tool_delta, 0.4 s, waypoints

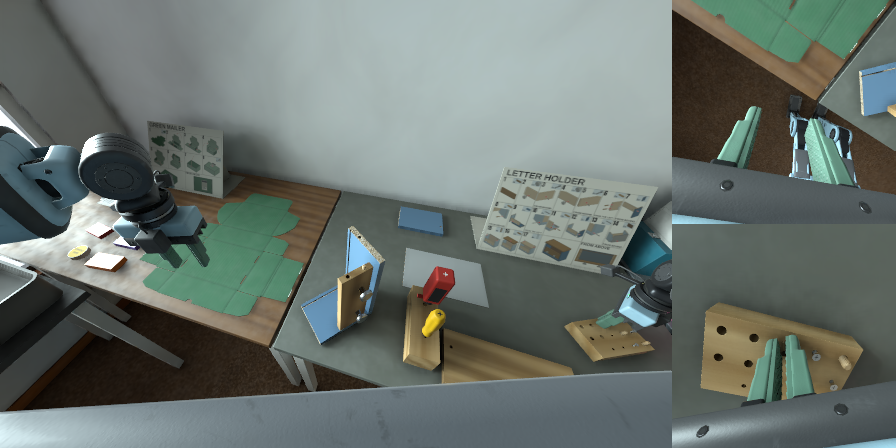R 730 616 247, 1 100 0, 81 -1 59, 6. L -290 363 266, -1 100 0, 100 1 6, 44. Base. Head -3 45. Camera 1422, 0 70 71, 100 0 0

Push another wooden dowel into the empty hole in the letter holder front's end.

R500500480500500500494 L500500500500500500500 B500500500
